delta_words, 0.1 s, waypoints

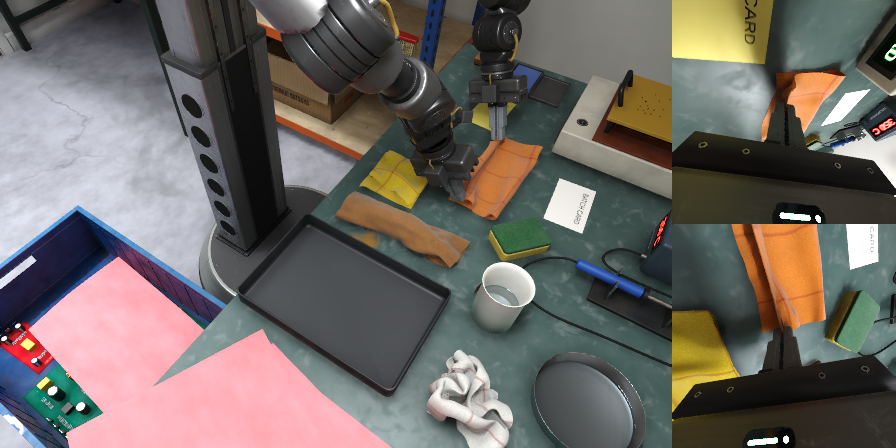R 243 706 622, 46 89 -6, 75 -42 -51, 2. L 358 704 795, 15 86 -49, 75 -42 -52, 2. Base. Camera 741, 0 79 61, 100 0 0

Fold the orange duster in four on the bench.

R right 2 up 14 near 4 tipaway 0 close 2 L right 4 up 15 near 1 tipaway 0 close 1 B500500500
